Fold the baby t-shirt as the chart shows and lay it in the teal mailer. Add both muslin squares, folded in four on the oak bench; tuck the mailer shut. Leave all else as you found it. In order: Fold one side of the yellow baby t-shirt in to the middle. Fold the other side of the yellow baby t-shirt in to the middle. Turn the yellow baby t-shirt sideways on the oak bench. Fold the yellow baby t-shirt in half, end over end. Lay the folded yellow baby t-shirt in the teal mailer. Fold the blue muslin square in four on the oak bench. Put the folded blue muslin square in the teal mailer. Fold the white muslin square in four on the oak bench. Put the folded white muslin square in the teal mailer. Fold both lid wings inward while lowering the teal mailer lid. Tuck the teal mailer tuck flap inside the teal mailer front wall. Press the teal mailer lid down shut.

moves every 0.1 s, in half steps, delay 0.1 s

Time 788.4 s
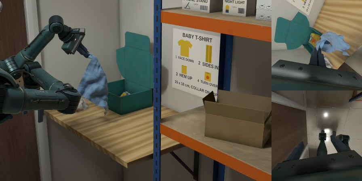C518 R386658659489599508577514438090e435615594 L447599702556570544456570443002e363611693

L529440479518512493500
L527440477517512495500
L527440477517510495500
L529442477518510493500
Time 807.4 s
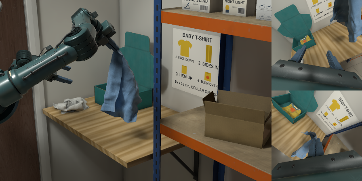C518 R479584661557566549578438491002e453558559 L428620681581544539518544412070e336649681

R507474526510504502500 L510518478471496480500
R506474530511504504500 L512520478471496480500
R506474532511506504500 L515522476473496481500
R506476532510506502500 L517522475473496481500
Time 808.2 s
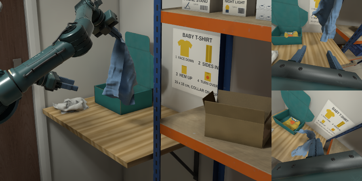C518 R482574673558561554580443479002e448557570 L434628671589535528530502404070e332661664

R502498502502500500500
hold
hold
hold
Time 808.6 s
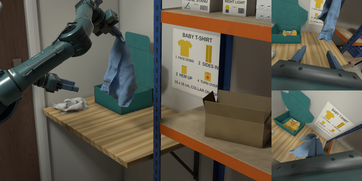C518 R482574674558560555580444478002e448557570 L434628671590534528530500405070e332662663

hold
hold
hold
hold
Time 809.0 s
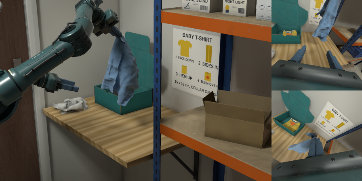C518 R482574674558561555580444478002e448557570 L434628671590534528530501405070e332662663

hold
hold
hold
hold
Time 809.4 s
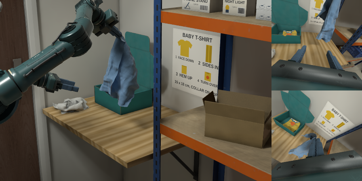C518 R482574674558561555580444478002e448557570 L434628671590534528530501405070e332662663

hold
hold
hold
hold
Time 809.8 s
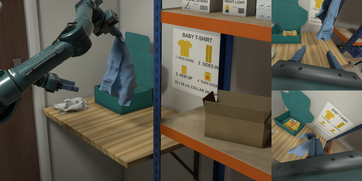C518 R482574674558561555580444478002e448557570 L434628671590534528530501405070e332662663

hold
hold
hold
hold
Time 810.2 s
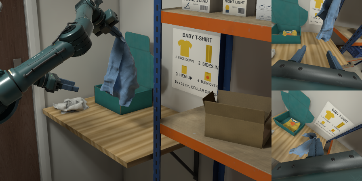C518 R482574674558561555580444478002e448557570 L434628671590534528530501405070e332662663

hold
hold
hold
hold
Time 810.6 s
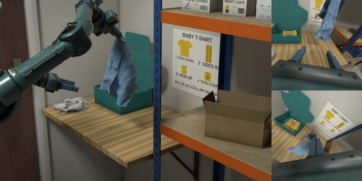C518 R482574674558561555580444478002e448557570 L434628671590534528530501405070e332662663

hold
hold
hold
hold
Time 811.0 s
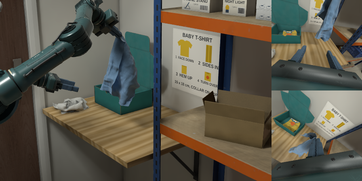C518 R482574674558561555580444478002e448557570 L434628671590534528530501405070e332662663

hold
hold
hold
hold
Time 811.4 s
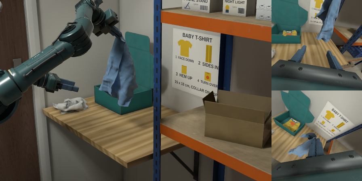C518 R482574674558561555580444478002e448557570 L434628671590534528530501405070e332662663

hold
hold
hold
hold
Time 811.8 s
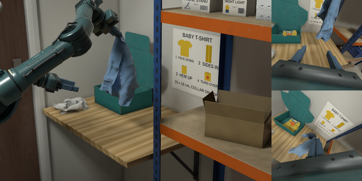C518 R482574674558561555580444478002e448557570 L434628671590534528530501405070e332662663

hold
hold
hold
hold
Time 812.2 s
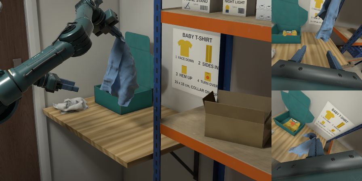C518 R482574674558561555580444478002e448557570 L434628671590534528530501405070e332662663

hold
hold
hold
L500494508506504499493
L502488519514508501500
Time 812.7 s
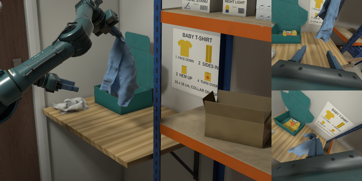C518 R482574674558561555580444478002e448557570 L434627671590534528529502404068e331661664

L505482527520514500500
L508478532526516501497
L512480535528516501500
L514480533528516501500
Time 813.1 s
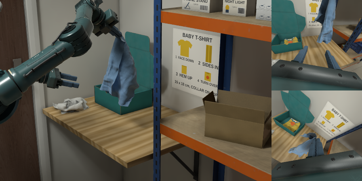C518 R482574674558561555580444478002e448557570 L436623678593529524518520404060e328656675

L516480532528518501500
L521480530529518499500
L523482527529516499500
L526484525528516501500
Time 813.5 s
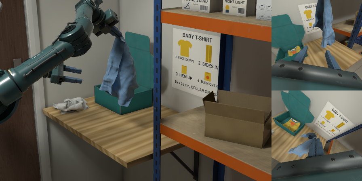C518 R482574674558561555580444478002e448557570 L440619685595525518506541409060e327648684

L530482524529516499500
L534484523531514500500
L538486524531514500500
L540486524529514499500
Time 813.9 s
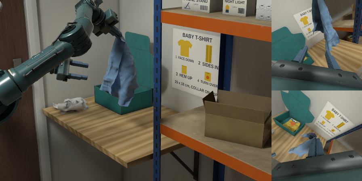C518 R482574674558561555580444478002e448557570 L448616690597522512496560420060e329640691

L542486524529514497500
L546486523531512498500
L551488522531512500500
L551490520529512499500
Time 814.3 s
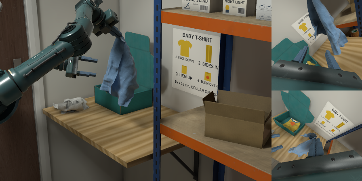C518 R482574674558561555580444478002e448557570 L458613695598519507490577437060e335632695

L544492517525510499500
L534494513518508499500
L519496506510504500500
L506498501
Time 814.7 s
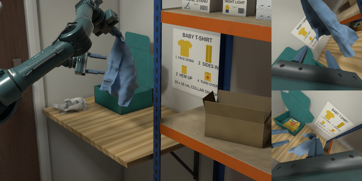C518 R482574674558561555580444478002e448557570 L466612698598517504487585449060e340626697

hold
hold
L515504499500500500493
L531506498
L546508495500502500493
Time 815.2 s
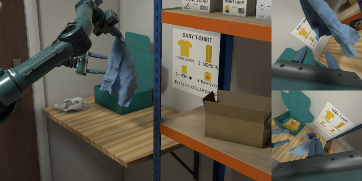C518 R482574674558561555580444478002e448557570 L468612697598517503487585449053e343626696

L556510495500500500493
L560512495500500500493
L558512497500500500494
L547508497
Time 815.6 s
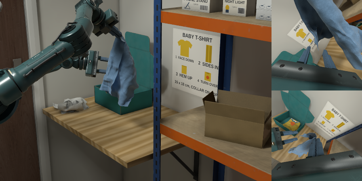C518 R482574674558561555580444478002e448557570 L480615696598517503486585449040e355624692

L535506497
L519504498
hold
hold
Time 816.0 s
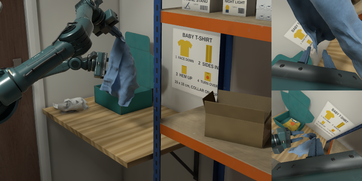C518 R482574674558561555580444478002e448557570 L487616696598517503486585450040e359623690

hold
R500500500 L500500502500500500493
hold
L500500500500500500493
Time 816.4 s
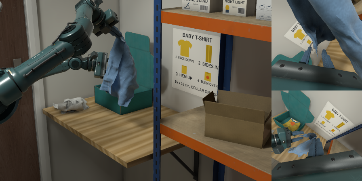C518 R482574674558561555580444478002e448557570 L487616696598517503486585450033e359623690

L500500500500500500493
L500500500500500500493
L500500500500500500493
L500500500500500500493
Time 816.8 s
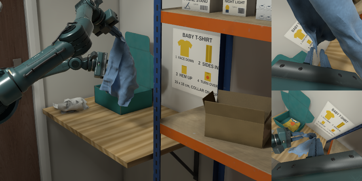C518 R482574674558561555580444478002e448557570 L487616696598517503486585450019e359623690

L500500500500500500493
L500500500500500500494
hold
L500500500500500500497
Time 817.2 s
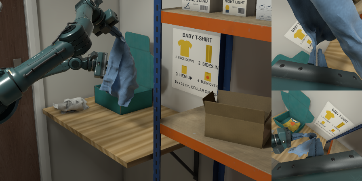C518 R482574674558561555580444478002e448557570 L487616696598517503486585450007e359623690

hold
L500500500500500500497
hold
hold
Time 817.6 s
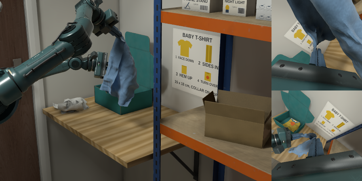C518 R482574674558561555580444478002e448557570 L487616696598517503486585450002e359623690

hold
hold
hold
hold
hold
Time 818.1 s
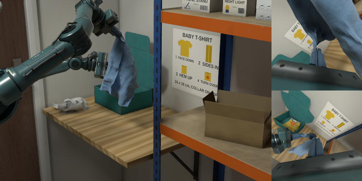C518 R482574674558561555580444478002e448557570 L487616696598517503486585450002e359623690

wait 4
R502506492498500502500 L489500502502496502500
R503514484 L478500506503494507500
R502520478496500499500 L469500510506492509500
R501524474494500499500 L463500513508488512500
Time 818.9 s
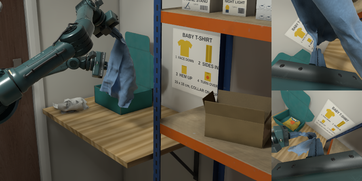C518 R482577671558562554580443480002e450558567 L483616697597521507485586451002e356624691

R501526472492500498500 L457500514508486514500
R501528472492498498500 L457496510508488514500
R501530472492498498500 L460496508508488512500
R501530474494500499500 L460498505508488512500
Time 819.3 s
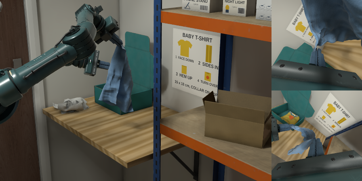C518 R482583665558564551579441484002e453559562 L473615700594529518481587455002e351625693

R497528475494500501500 L461496503508488514500
R494528476492500500500 L462494499508488514500
R494530480492498498500 L464494497508488514500
R493530482492496498500 L465496493506488513500
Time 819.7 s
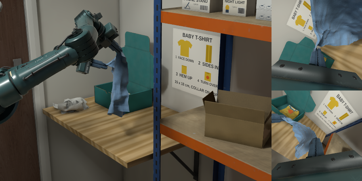C518 R481589660558566548579440487002e455560558 L465614700588537529477588458002e348624695

R491530482492494498500 L465494491505488515500
R490530480492494498500 L465492491505490517500
R491532482490496498500 L463490489503490517500
R489534484490496498500 L462490486503490517500
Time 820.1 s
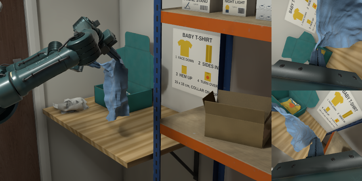C518 R479597655557569545578438495002e456562555 L456612697580547538469586459002e348621697

R489534484493494497500 L462490486503490517500
R489532482493494497500 L464488485503490517500
R487532483490494498500 L465486481503490517500
R487532485490494498500 L465486481501490516500
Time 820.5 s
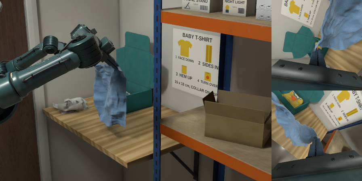C518 R477603652557570544577436502002e457563553 L448610694571554545463583458002e350617698

R488528488492496498500 L470490484501492515500
R489520492494498499500 L478492488502494511500
R494510497 L487494493
R498504500
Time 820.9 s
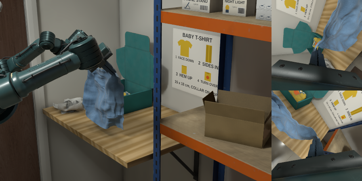C518 R475608650557571542576436506002e458564553 L443608692565559549459581458002e352615698

hold
R500500500500498500500
hold
hold
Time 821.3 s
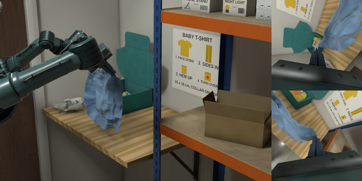C518 R475608650556571542576436507002e458564553 L443608692565559548459581457002e352615698

hold
hold
hold
hold
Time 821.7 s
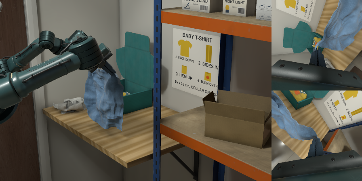C518 R475608650556571542576436507002e458564553 L443608692565559548459581457002e352615698

hold
hold
hold
hold
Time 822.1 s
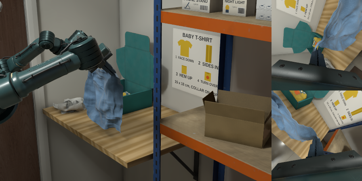C518 R475608650556571542576436507002e458564553 L443608692565559548459581457002e352615698

hold
hold
hold
hold
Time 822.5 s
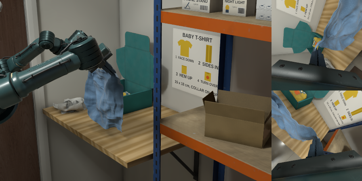C518 R475608650556571542576436507002e458564553 L443608692565559548459581457002e352615698

hold
hold
hold
hold
